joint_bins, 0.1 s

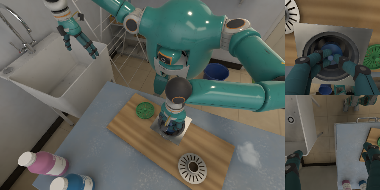R joints 25 125 15 110 -51 96 122, 352 -365 251, 0 0 -100, 0 100 0, 126, tips 0 -75 146, 12 74 147, -12 74 147. L joints 104 53 -68 103 -84 95 -27, 469 98 87, -1 1 -100, -17 -99 0, 3, tips 0 10 146, 12 -10 147, -12 -10 147. Torso joints 438. Base. Camera 707 114 630, -50 -27 -82, -39 92 -7

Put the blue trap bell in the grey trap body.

128 128 128 128 128 128 128 255 128 128 128 128 128 128 128 128 128 127 128 127 128 126 127 128 0 128 128 128 128 128 128 128 128 128 128 128 128 128
